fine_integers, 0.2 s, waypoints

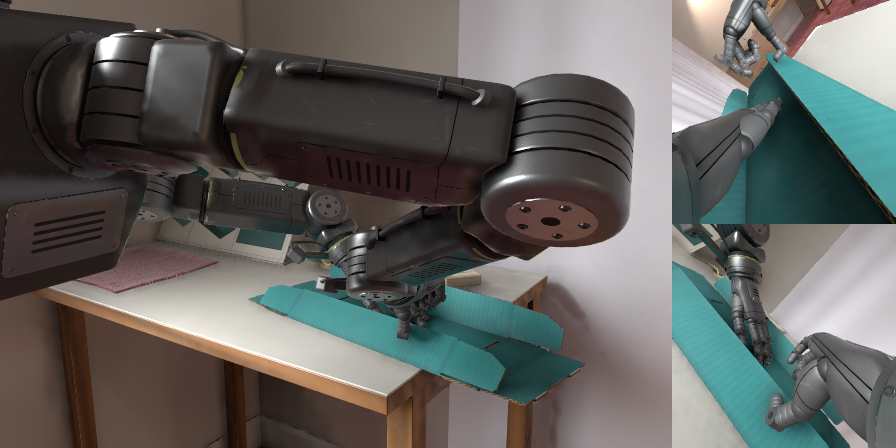R 465 -253 781, 42 4 -91, 90 10 42, 29, tips 12 11 90, 13 68 91, 5 37 62, -8 34 55, -18 33 50. L 543 -147 723, 7 -9 -99, 20 98 -8, 25, tips 46 -87 62, 23 -120 82, 4 -130 85, -15 -121 82, -33 -103 72. Base. Camera -263 -597 1082, 82 53 -20, 54 -84 -1
46477,-25298,78096,18799,20949,4600,2873,1212,1095,9035,1290,6787,9143,531,3669,6200,-837,3355,5520,-1817,3287,5013,54282,-14700,72323,3061,30409,-1284,2497,4634,-8712,6239,2277,-11984,8174,368,-12955,8475,-1474,-12125,8228,-3308,-10292,7230,0,0,0

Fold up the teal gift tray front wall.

47409,-25447,77257,18798,20939,4619,2771,1260,1130,8923,1268,6822,9167,532,3667,6137,-846,3361,5452,-1797,3290,5022,54111,-14314,71027,3303,30406,-128,1005,4643,-8707,6241,2630,-11063,9015,1010,-10492,10431,-1465,-12122,8233,-3317,-10333,7096,-12,-3,-6
